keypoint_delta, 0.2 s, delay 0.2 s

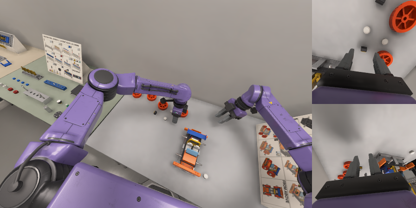R 356 571 344, -42 91 -4, 9 0 -100, 30. L 122 611 381, 0 100 -1, 35 1 94, 58. Base. Camera 1524, 0 79 62, 100 0 0

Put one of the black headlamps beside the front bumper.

R500500500500499499500499499 L499508499501500501502501501 B500500500
